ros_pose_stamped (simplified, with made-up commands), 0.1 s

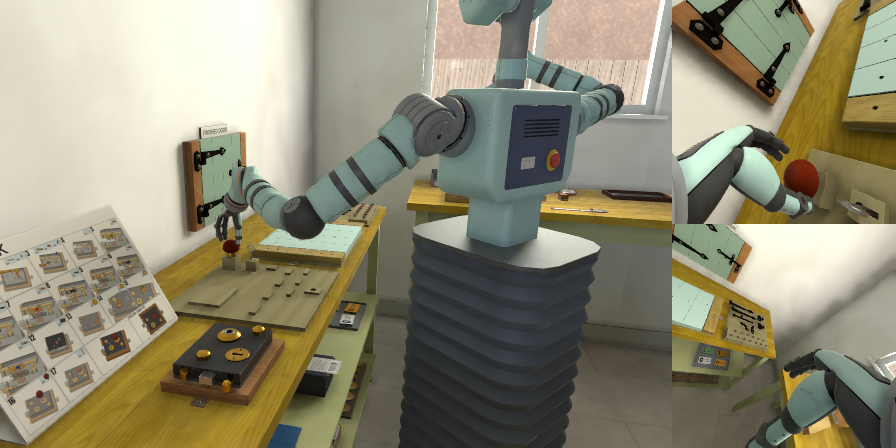R 367 -424 415, -1 0 -100, 100 0 -1, 81, tips 13 -10 103, 18 89 104, 3 90 105. L 534 428 84, 0 0 -100, -98 -18 0, 57, tips 13 -5 105, 20 -74 106, 5 -74 105. Base. Camera -632 953 478, 77 -59 -27, -60 -80 2
right_pose: {position: {x: 0.3667, y: -0.4244, z: 0.4152}, orientation: {x: -0.707, y: -0.707, z: 0.001, w: 0.003}}
right_gripper: {position: 0.0806}
right_thumb: {thumb_x: 0.0126, thumb_y: -0.0103, thumb_z: 0.1033}
right_index: {index_x: 0.0178, index_y: 0.0890, index_z: 0.1043}
right_middle: {middle_x: 0.0034, middle_y: 0.0896, middle_z: 0.1053}
left_pose: {position: {x: 0.5344, y: 0.4279, z: 0.0839}, orientation: {x: 0.768, y: -0.641, z: 0.000, w: 0.002}}
left_gripper: {position: 0.0568}
left_thumb: {thumb_x: 0.0129, thumb_y: -0.0045, thumb_z: 0.1051}
left_index: {index_x: 0.0200, index_y: -0.0739, index_z: 0.1056}
left_middle: {middle_x: 0.0052, middle_y: -0.0739, middle_z: 0.1055}
base: {forward: 0.0000, left: 0.0000, turn_left: 0.000}

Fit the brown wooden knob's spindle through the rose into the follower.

right_pose: {position: {x: 0.3669, y: -0.4243, z: 0.4151}, orientation: {x: -0.707, y: -0.707, z: 0.001, w: 0.003}}
left_pose: {position: {x: 0.5343, y: 0.4276, z: 0.0708}, orientation: {x: 0.768, y: -0.641, z: 0.000, w: 0.002}}
left_gripper: {position: 0.0547}
left_thumb: {thumb_x: 0.0129, thumb_y: -0.0043, thumb_z: 0.1051}
left_index: {index_x: 0.0200, index_y: -0.0729, index_z: 0.1057}
left_middle: {middle_x: 0.0052, middle_y: -0.0731, middle_z: 0.1055}
base: {forward: -0.0001, left: -0.0002, turn_left: 0.000}
